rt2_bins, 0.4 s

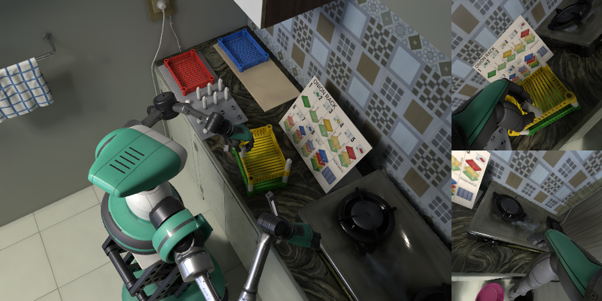R 341 -428 1143, 0 1 -100, 86 -51 0, 96, tips 15 -12 123, 21 106 124, 4 106 125, -13 107 122, -28 104 102. L 445 -6 1078, 0 1 -100, -93 36 0, 13, tips 15 -34 124, 24 -63 125, 6 -61 125, -10 -43 56, -22 -41 51. Base. Camera -124 -688 2438, 32 44 -84, 80 -60 -1

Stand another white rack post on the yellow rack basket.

0 128 128 128 128 128 128 0 128 128 128 128 128 128 128 128 128 128 128 128 128 128 128 115 71 125 128 127 108 255 128 128 128 128 128 128 128 128 128 128 128 128 128 128 128 128 128 128
